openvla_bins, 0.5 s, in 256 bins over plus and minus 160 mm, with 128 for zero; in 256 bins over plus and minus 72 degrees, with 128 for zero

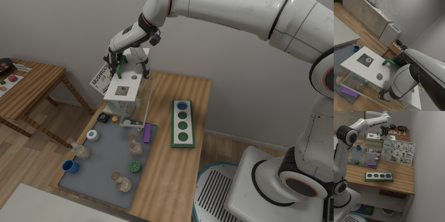R -147 -153 601, -5 57 82, -99 -11 2, 109, tips 21 3 177, 30 138 180, 6 129 178, -18 131 172, -38 129 154. Base. Camera 791, -4 -57 -82

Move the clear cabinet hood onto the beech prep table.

156 64 188 128 130 130 175 128 128 128 128 128 128 129 127 129 128 128 128 128 128 128 128 128 128
